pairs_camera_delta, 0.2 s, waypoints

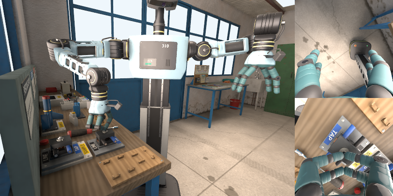R -188 134 591, -3 98 22, -22 21 -95, 0, tips 19 -8 109, 19 9 109, -19 5 107, -19 -6 107. L 399 -35 542, -3 97 22, -100 -4 4, 112, tips 19 66 131, 19 -66 131, -19 -66 131, -19 66 131. Base. Camera 327, 3 -97 -22

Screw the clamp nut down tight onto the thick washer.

R: position x=+7 y=-1 z=+11 rotation rx=-1.2 ry=+40.5 rz=+9.2 grip=+1 thumb thumb_x=+0 thumb_y=+7 thumb_z=-5 index index_x=+0 index_y=-9 index_z=-7 middle middle_x=+0 middle_y=-6 middle_z=-5 ring ring_x=+0 ring_y=+7 ring_z=-5 | L: position x=+1 y=+0 z=-1 rotation rx=-0.1 ry=+0.0 rz=+0.0 | base forward=+0 left=+0 turn_left=+0.0
